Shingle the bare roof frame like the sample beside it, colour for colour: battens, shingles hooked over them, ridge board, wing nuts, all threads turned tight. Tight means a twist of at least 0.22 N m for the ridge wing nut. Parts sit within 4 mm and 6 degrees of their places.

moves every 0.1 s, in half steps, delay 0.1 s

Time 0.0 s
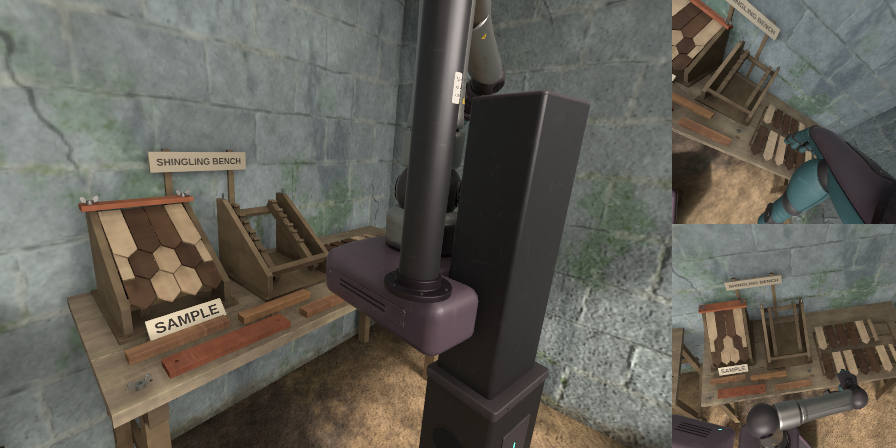C514 R571513483500600500443500582096t515488623i521606624m504606625r487607622l472604602e540435395

hold
B500499504
B499497513
B498493525
B498490538
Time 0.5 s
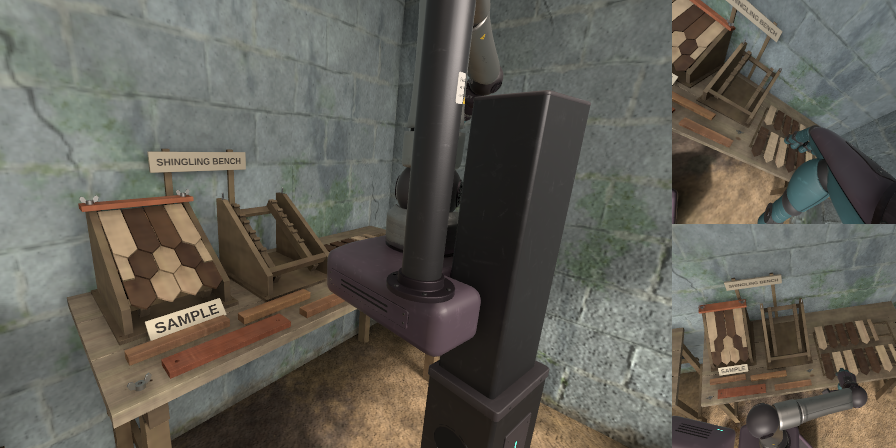C514 R568513484500600500440500580096t515488623i521606624m504606625r487607622l472604602e541435395

B498487549
B497485558
B497483565
B497482571
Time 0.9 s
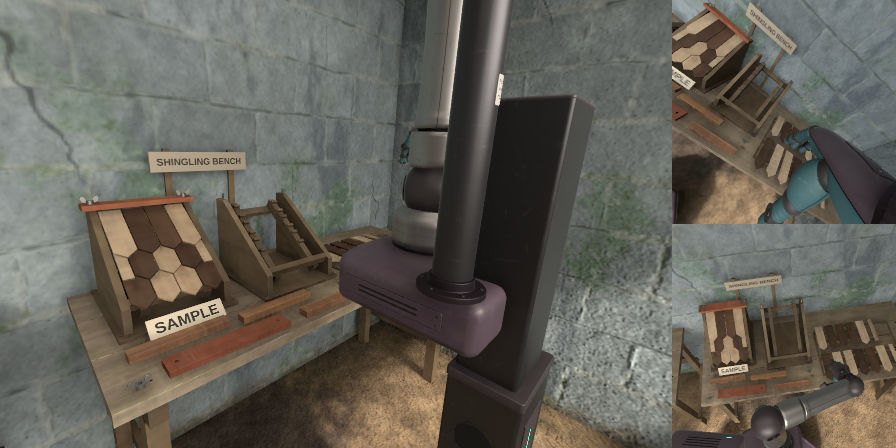C514 R557513489500600500427500568096t515488623i521606624m504606625r487607622l472604602e545435396

B497481575
B496480576
B496480574
B497482570
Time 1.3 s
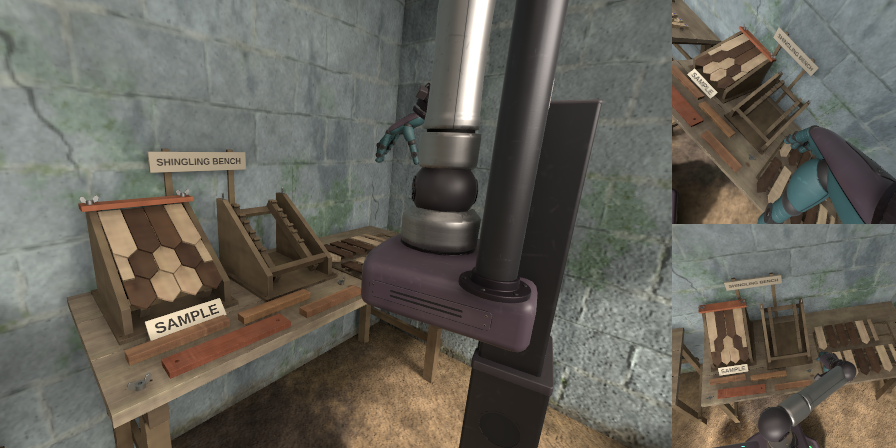C514 R540513492500600500413500550096t515488623i521606624m504606625r487607622l472604602e550435399

R500500500 B498483565
B498485558
B497488548
B498491537
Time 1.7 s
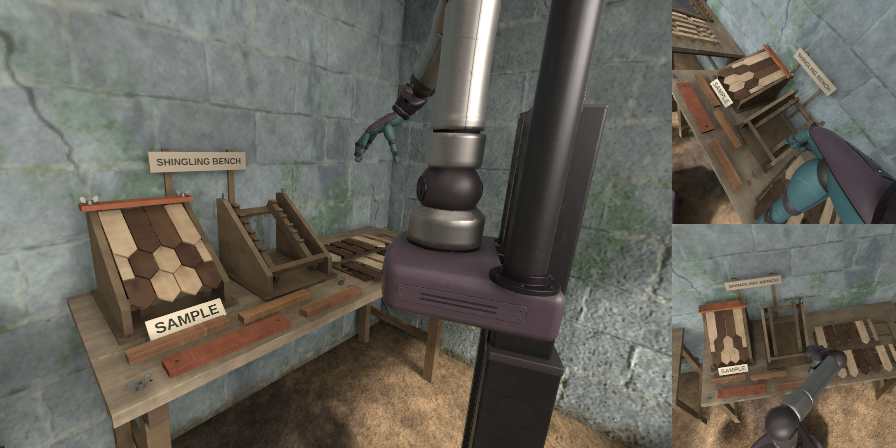C514 R528513492500600500406500535096t515488623i521606624m504606625r487607622l472604602e553435401

B499494525
B499497513
hold
hold
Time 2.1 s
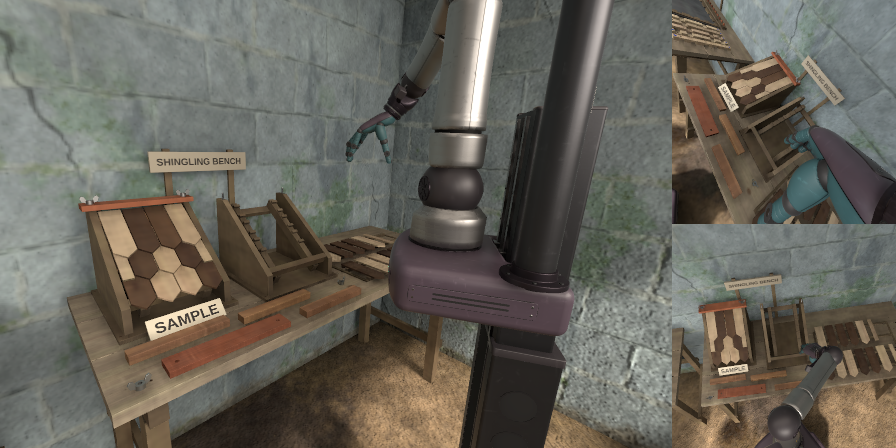C514 R523513491500600500404500529096t515488623i521606624m504606625r487607622l472604602e554435403

hold
hold
R491500498t500506501i500494501m500493500r500493500l500495503
R481504496t500512501i500488501m500488500r500488500l500491505
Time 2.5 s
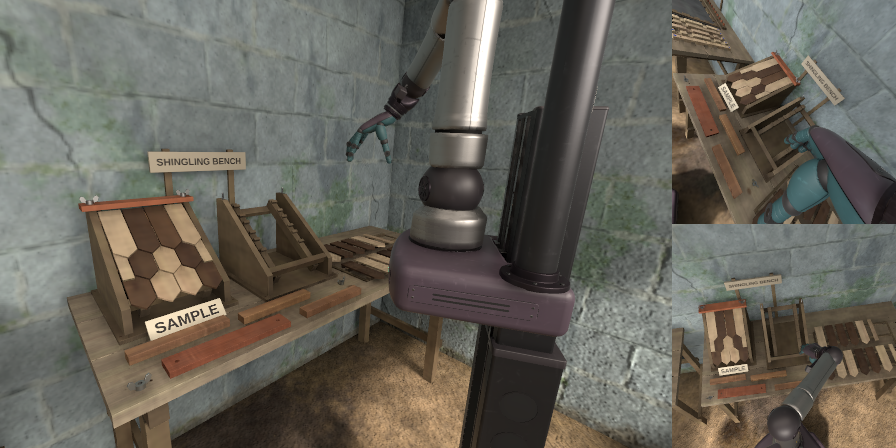C514 R523513491500600500404500529096t515489623i521604625m504605625r487605622l472604603e554435403

R460528490500502500500t500513501i500486501m500488500r500488500
R445556487500504500500t500513500i500488500m500488500r500488500l501490504
R430584483500508500500t500512500i500489500m500488500r500488500l501490503
R425598484500512500500t500513500i500489500m500488500r500488500l501491502
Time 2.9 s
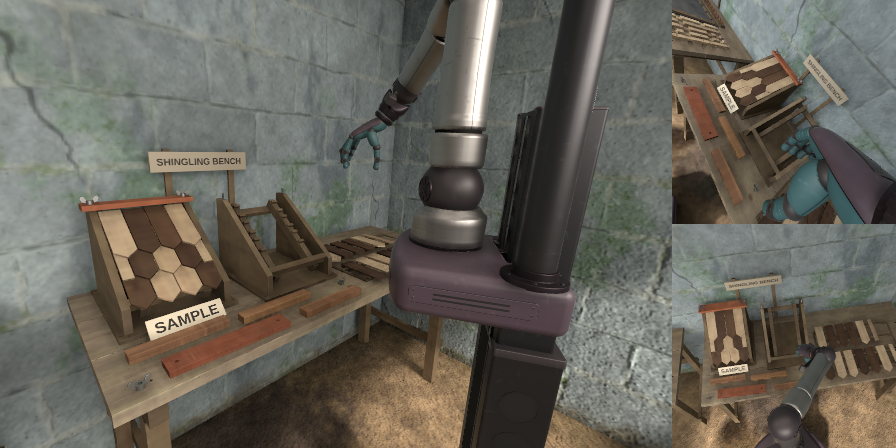C514 R516519489500600500405500530071t515504624i521589626m504591625r488591622l472593608e554435403

R423604483500516500500t500506500i500490500m500488500r500489500l500493501
R424606481502518501500t500511500i500496500m500498500r500495500l500495500
R426608482502520501500t500502500i500497500m500496500r500496500l500496500
R426608482502520501500t500503500l500496500
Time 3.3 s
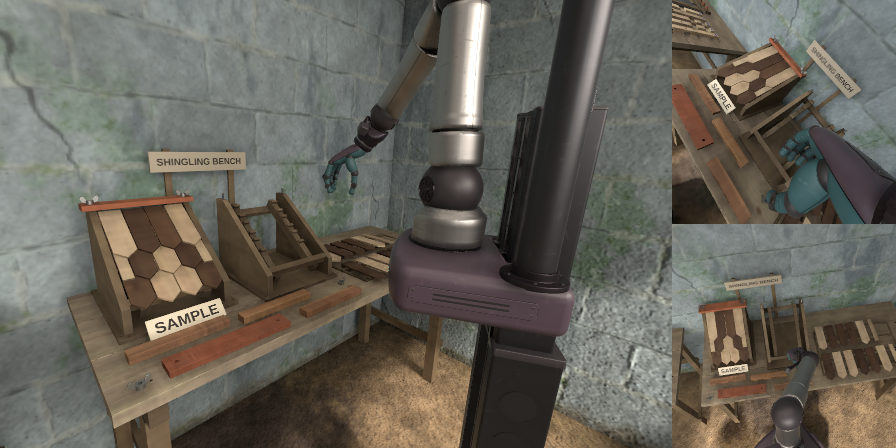C514 R500541486500600500409500541048t515517624i521579626m504581625r488579622l473582609e551435413

R428610483502520501500t501511498i500491499m500494499
R430606483502518501500t500500499i500499500m500499500
R446588485500516500500t500498500e482524588
R463562490500512500500
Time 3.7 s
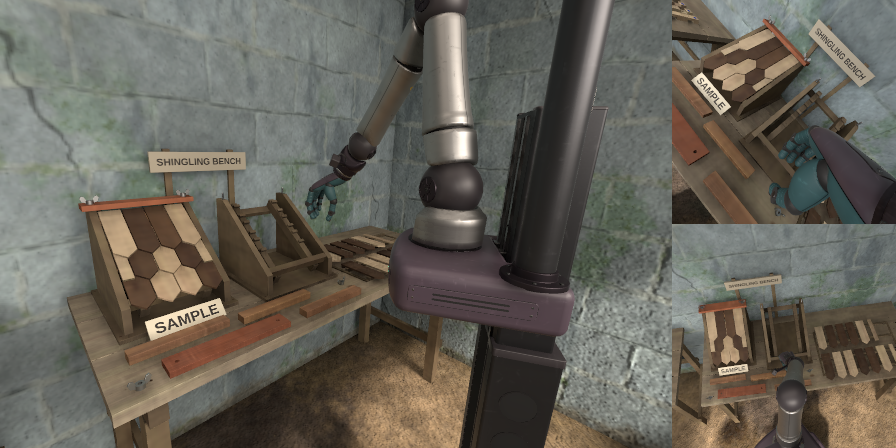C514 R488558483500600500413500550040t515521623i521574625m504577625r488578622l473580609e546437424

R473544492500510500500
R476540492500508500500
R476540492500506500500
R470548493500508500500
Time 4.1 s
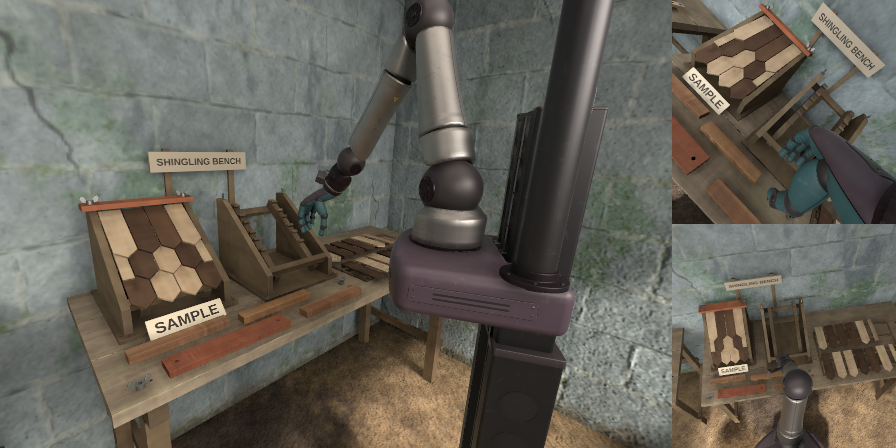C514 R482568481500600499417501555046t515516624i521577626m504578625r488578622l473580609e540442436

R463558493502510501500
R459568492502512501500
R452580491503516500500
R444594488501518498500e337578468
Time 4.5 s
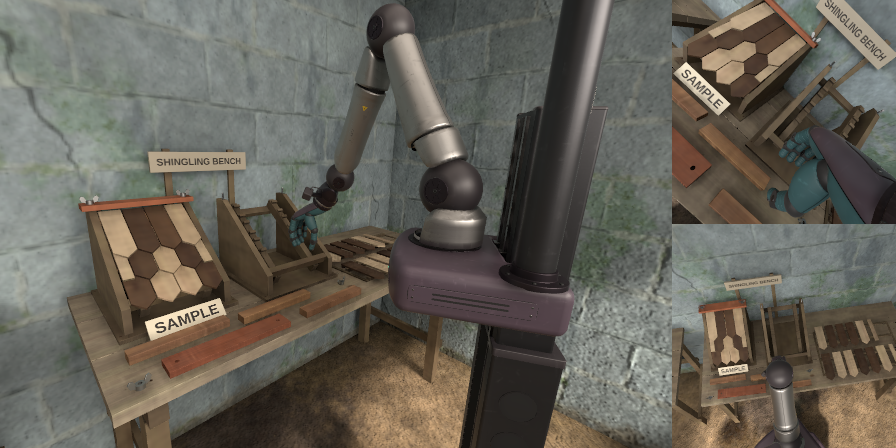C514 R475580480500600499421500561046t515516624i521577626m504578625r488578622l473580609e519448435

R438608486501518498500e324600449
R436612485502518501500e329620432
R441612486502514501500e349630425
R448608486502512501500e374634421
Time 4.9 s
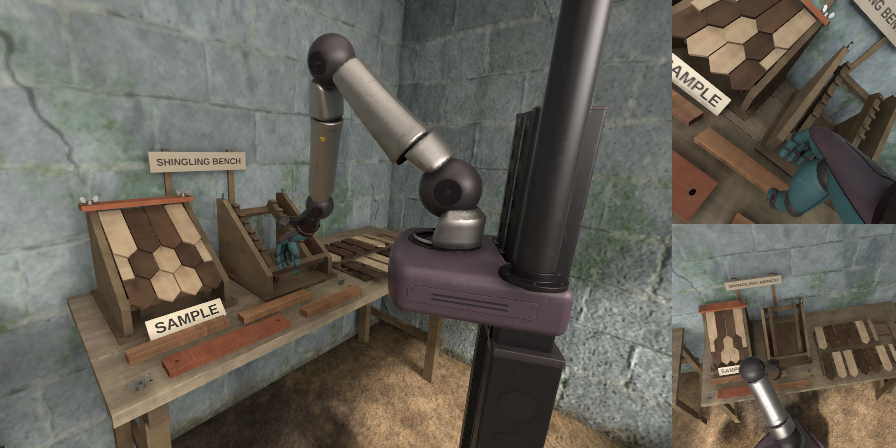C514 R463600478500600499428501569046t515516624i521577626m504578625r488578622l473580609e489468426

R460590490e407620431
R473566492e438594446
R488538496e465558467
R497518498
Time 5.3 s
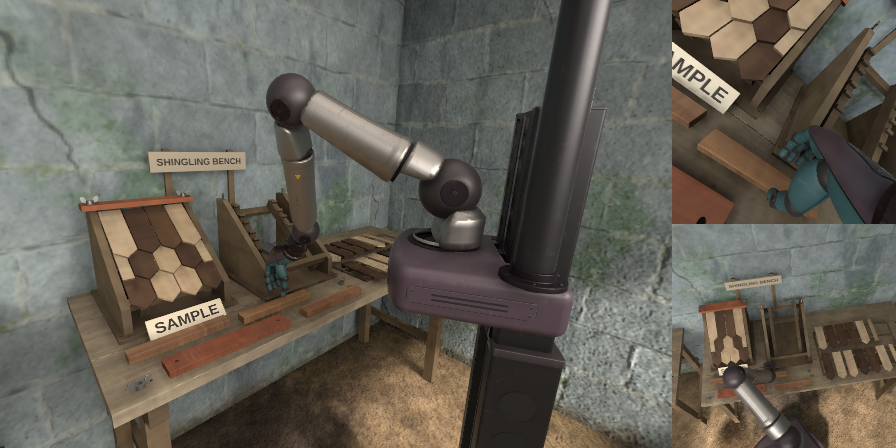C514 R457614476500600500430500571046t515516624i521577626m504578625r488578622l473580609e475486416

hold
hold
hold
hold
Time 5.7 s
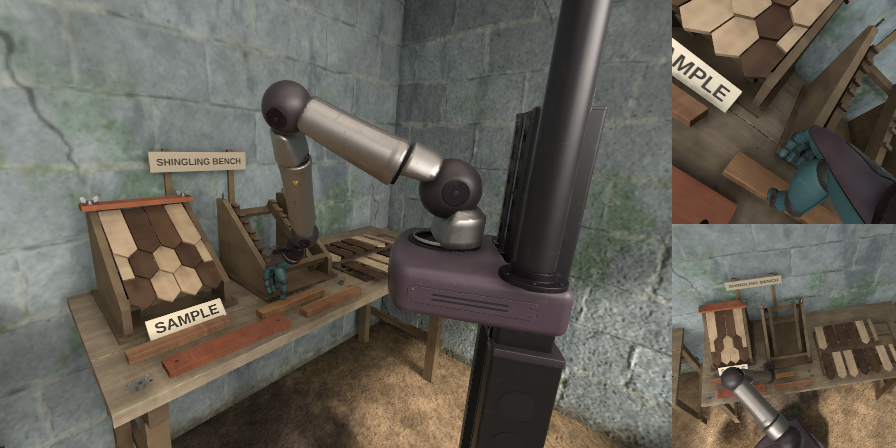C514 R457614476500600500430500571046t515516624i521577626m504578625r488578622l473580609e475487415

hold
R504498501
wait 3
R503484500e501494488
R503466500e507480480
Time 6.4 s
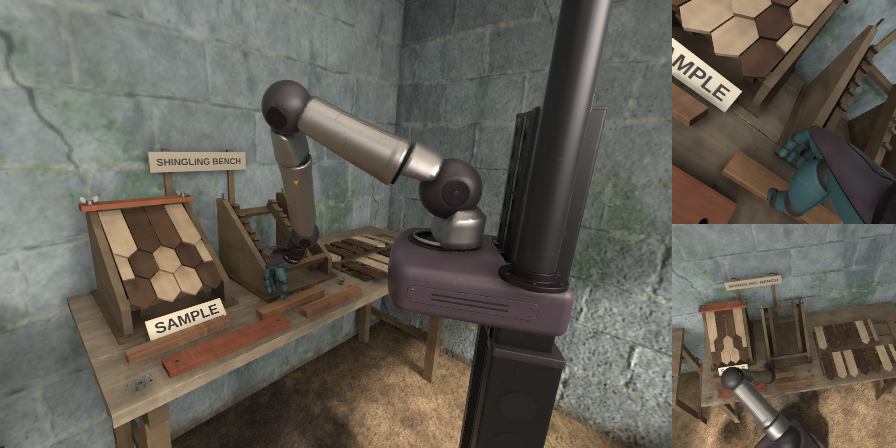C514 R458614476500600500430500571046t515516624i521577626m504578625r488578622l473580609e475486415

R500434500e526446482
R502408501e548412493
R502384501e573386502
R503372500e593376509
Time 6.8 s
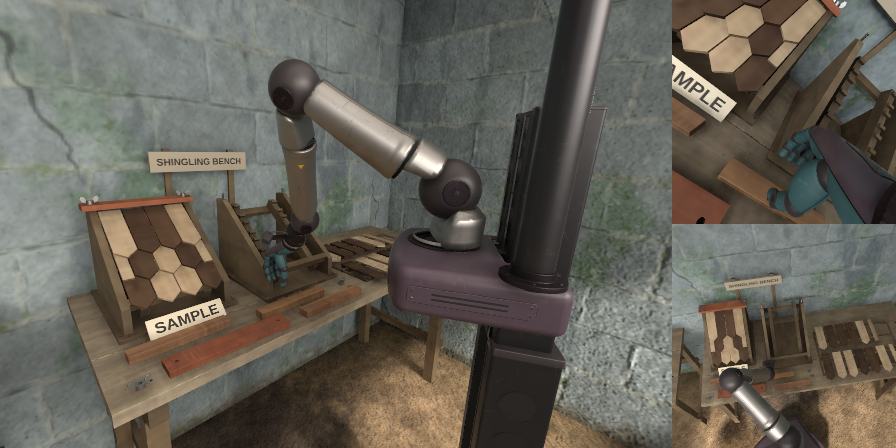C514 R457602476500600500430500571046t515516624i521577626m504578625r488578622l473580609e479478412

R503368500e612374516
R502368501e630380527
R502374501e646392541
R502376501e660408557
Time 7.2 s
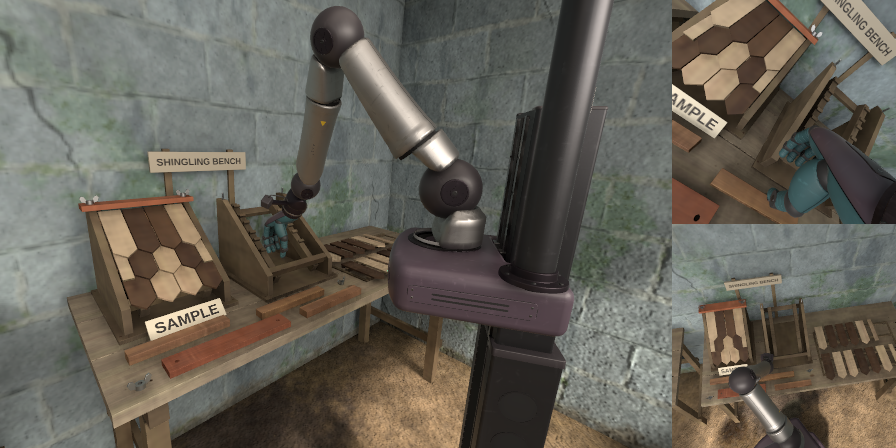C514 R457578476500600500430500572046t515516624i521577626m504578625r488578622l473580609e498456414

R503376502e663426559
R500374503
R502378501
R501382498
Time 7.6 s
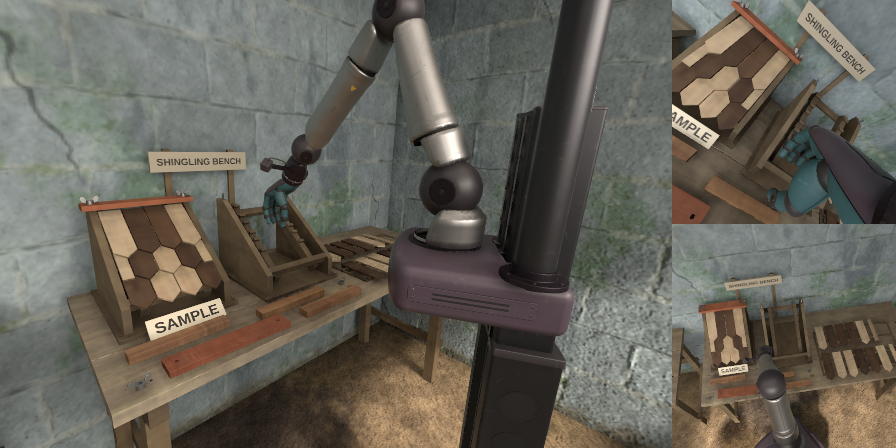C514 R458556477500600500430500572046t515516624i521577626m504578625r488578622l473580609e526441423

R501402496
R501428496
R501458496e530496497
hold
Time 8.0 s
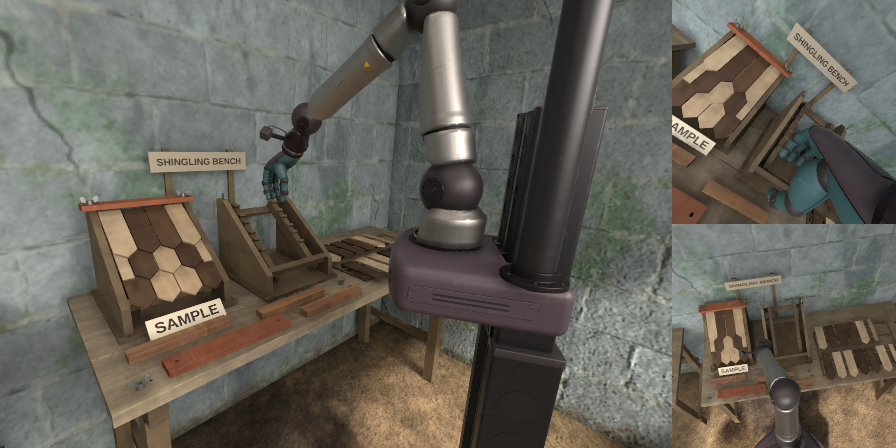C514 R458540476500600500430500571046t515516624i521577626m504578625r488578622l473580609e541437422

R502494501
hold
hold
hold
B500496495
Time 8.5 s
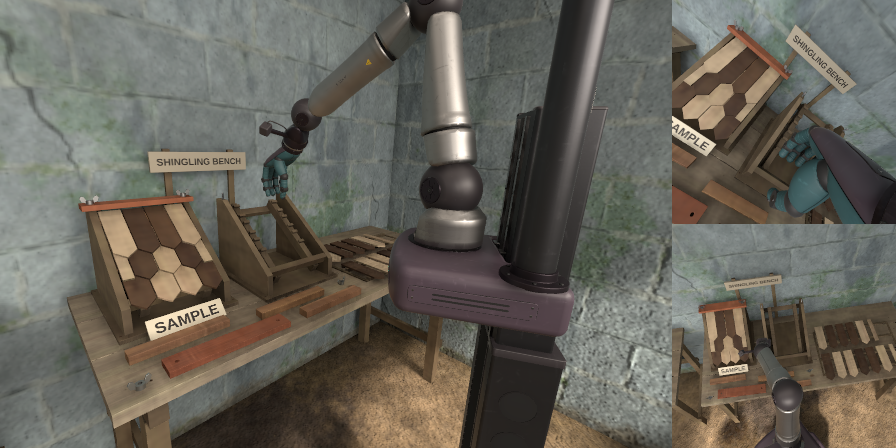C514 R458538476500600500430500571046t515516624i521577626m504578625r488578622l473580609e543437423

B499485482
B497471465
B494458450
B493450440
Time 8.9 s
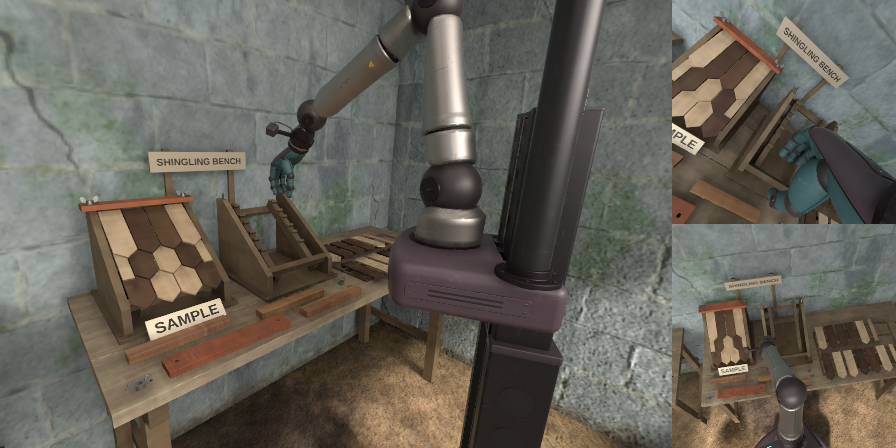C514 R466538491501600500435500576046t515516624i521577626m504578625r488578622l473580609e550437436

R504498501 B493447436
B493449437
B493455445
B495466457
